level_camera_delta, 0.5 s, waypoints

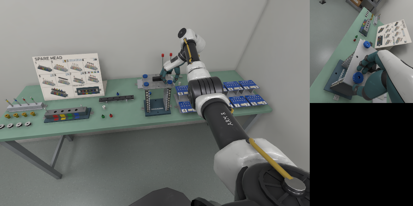R 84 469 631, 0 100 0, -100 -1 -5, 34, tips 15 22 124, 24 71 126, 6 71 125, -10 40 66, -21 39 60. Base. Head -28 45. Camera 713, 0 71 70, 100 0 0

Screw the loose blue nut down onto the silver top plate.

R500500499501500500490t500505500i500493500m500496501r500500500l500500500 B500500500
